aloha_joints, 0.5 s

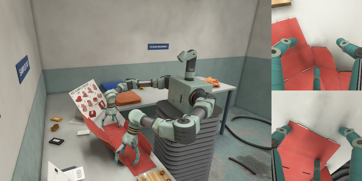R joints 81 36 -86 88 -132 108 7, 544 -212 17, -2 -2 -100, -98 -18 2, 123, tips 0 -72 147, 56 33 148, -61 36 147. L joints 91 42 -100 109 -144 99 66, 548 231 49, 32 15 -93, 84 40 36, 101, tips 0 59 147, 51 -29 147, -51 -29 147. Torso joints 295. Base. Camera 719 945 701, -29 -90 -33, -95 30 2
[1.580, 0.725, -1.740, 1.898, -2.518, 1.728, 1.145, 0.71, 0.000, 0.059, 0.147, 0.051, -0.029, 0.147, -0.051, -0.029, 0.147, 1.406, 0.633, -1.505, 1.539, -2.306, 1.888, 0.124, 0.86, 0.000, -0.072, 0.147, 0.056, 0.033, 0.148, -0.061, 0.036, 0.147, 0.295, 0.000, 0.000, 0.000]

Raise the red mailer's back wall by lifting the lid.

[1.535, 0.685, -1.700, 1.837, -2.393, 1.735, 1.122, 0.75, 0.000, 0.061, 0.147, 0.053, -0.031, 0.147, -0.053, -0.031, 0.147, 1.383, 0.649, -1.525, 1.586, -2.330, 1.868, 0.133, 0.90, 0.000, -0.073, 0.147, 0.062, 0.036, 0.147, -0.062, 0.036, 0.147, 0.295, 0.000, 0.000, -0.001]
